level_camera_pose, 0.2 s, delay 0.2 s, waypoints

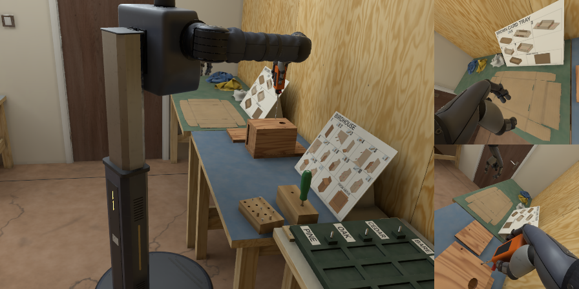R 305 387 1720, 1 100 0, -31 0 95, 36, tips 17 21 124, 20 72 126, 4 72 125, -12 71 121, -28 68 109. L -44 437 2015, -5 100 -4, -54 -6 -84, 40, tips 15 -19 124, 24 -74 125, 7 -75 126, -10 -40 66, -22 -39 59. Base. Camera 723, 2 39 92, 100 -6 0
R576597680501600500469500595036t500500500i500500500m500500500r500500500l500500500 L489609754495600496446494416040t500500500i500500500m500500500r500500500l500500500 B500500500

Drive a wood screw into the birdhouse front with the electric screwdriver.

R576592680501600501469500595021t501536487i500477493m501489496r500495499 L489609754497600496446495416041 B500500501
